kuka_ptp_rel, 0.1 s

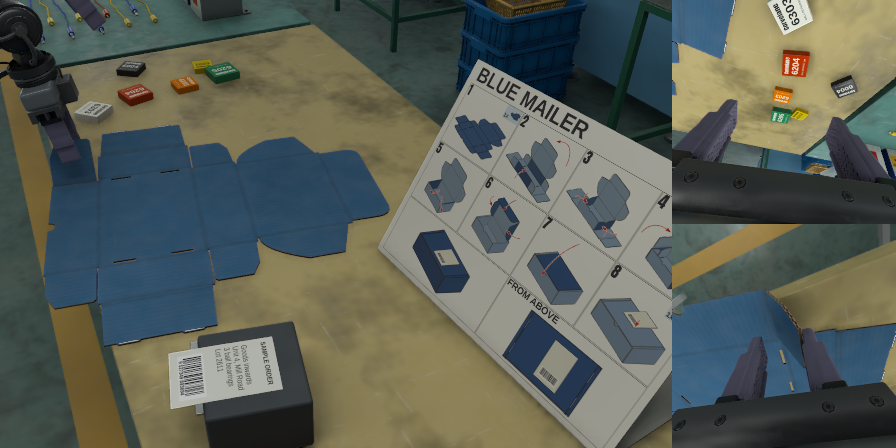R joints 13 -2 -39 78 32 -85 24, 476 -51 914, 15 -8 -98, 30 95 -3, 39. L joints 16 6 -14 94 -16 -81 32, 592 172 1048, 46 2 -89, -3 100 0, 94. Torso joints 630. Base. Camera 335 -1101 1489, 42 68 -60, 85 -53 0

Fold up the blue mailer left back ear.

; hold
